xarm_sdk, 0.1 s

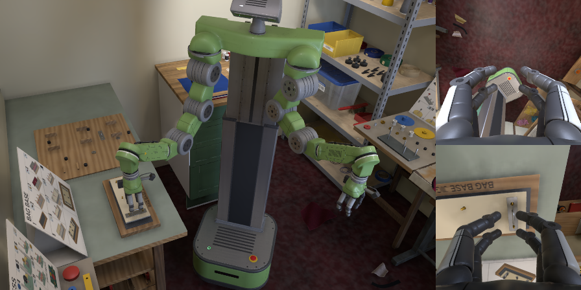R 521 -350 910, 1 0 -100, 80 59 1, 24, tips 18 -19 147, 18 21 147, -18 22 146, -18 -21 147. L 326 472 945, 0 0 -100, 85 -52 0, 40, tips 18 28 147, 18 -28 146, -18 -28 146, -18 28 146. Base. Camera 1499 196 2031, -78 -17 -60, -25 97 4
right.set_servo_cartesian([520.9, -349.9, 910.1, 179.7, 0.4, 126.4])
right.set_gripper_position(163)
right.move_thumb(18.4, -19.5, 146.9)
right.move_index(18.4, 20.7, 146.5)
right.move_middle(-18.4, 21.7, 146.4)
right.move_ring(-18.4, -20.9, 146.6)
left.set_servo_cartesian([325.8, 471.8, 944.5, 179.8, -0.1, 58.4])
left.set_gripper_position(266)
left.move_thumb(18.4, 27.6, 146.9)
left.move_index(18.4, -27.9, 146.1)
left.move_middle(-18.4, -27.9, 146.1)
left.move_ring(-18.4, 27.9, 146.1)
base.move(0.0, 0.0, 0.0)

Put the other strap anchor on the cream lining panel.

right.set_servo_cartesian([491.2, -375.8, 914.4, 179.7, 0.4, 121.4])
right.set_gripper_position(131)
right.move_thumb(18.4, -17.5, 145.9)
right.move_index(18.4, 17.8, 146.5)
right.move_middle(-18.4, 19.2, 146.4)
right.move_ring(-18.4, -17.9, 145.6)
left.set_servo_cartesian([325.6, 471.6, 944.7, 179.8, -0.1, 58.4])
left.set_gripper_position(268)
left.move_index(18.4, -28.2, 146.2)
left.move_middle(-18.4, -28.2, 146.2)
left.move_ring(-18.4, 28.3, 146.2)
base.move(0.0, 0.2, 0.0)
